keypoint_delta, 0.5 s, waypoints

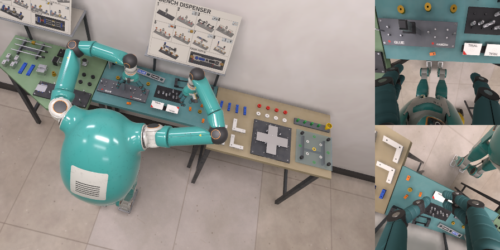R 186 1413 916, -8 100 -2, -94 -8 -33, 22, tips 0 -22 146, 12 17 147, -12 17 147. L -120 1473 1020, 0 100 0, 98 0 -21, 126, tips 0 75 145, 12 -74 147, -12 -74 147. Base. Camera 2462, 12 87 48, 99 -13 0

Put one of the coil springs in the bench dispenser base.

R427603539481498510534502488t500505500i500499500m500499500 L500500500 B500500500
